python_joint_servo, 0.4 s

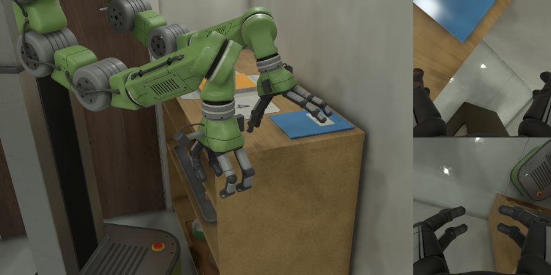R joints 20 0 59 54 117 152 -40, 511 -355 75, 0 0 -100, -73 68 0, 55, tips 18 -35 135, 18 35 135, -18 36 136, -18 -36 136. L joints -26 15 41 54 142 110 -30, 614 -56 68, 32 -12 -94, 88 -33 34, 126, tips 19 100 127, 18 -102 129, -18 -102 129, -18 101 129. Torso joints 652. Base. Camera 694 -1083 545, -25 86 -44, 97 25 -5
right.servo_j([0.349, 0.005, 1.036, 0.949, 2.037, 2.647, -0.704])
right.gripper.move(0.055)
right.move_thumb(0.018, -0.035, 0.135)
right.move_index(0.018, 0.035, 0.135)
right.move_middle(-0.018, 0.036, 0.136)
right.move_ring(-0.018, -0.036, 0.136)
left.servo_j([-0.458, 0.266, 0.722, 0.940, 2.484, 1.922, -0.528])
left.gripper.move(0.126)
left.move_thumb(0.019, 0.100, 0.127)
left.move_index(0.018, -0.102, 0.129)
left.move_middle(-0.018, -0.102, 0.129)
left.move_ring(-0.018, 0.101, 0.129)
torso.move(0.652)
base.move(0.000, 0.000, 0.000)

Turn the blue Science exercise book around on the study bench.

right.servo_j([0.349, 0.004, 1.038, 0.949, 2.037, 2.648, -0.705])
right.move_thumb(0.018, -0.036, 0.136)
right.move_middle(-0.018, 0.035, 0.136)
left.servo_j([-0.215, 0.497, 0.648, 0.616, 2.541, 2.015, -1.222])
left.move_thumb(0.019, 0.093, 0.133)
left.move_index(0.018, -0.091, 0.136)
left.move_middle(-0.018, -0.092, 0.137)
left.move_ring(-0.018, 0.091, 0.137)
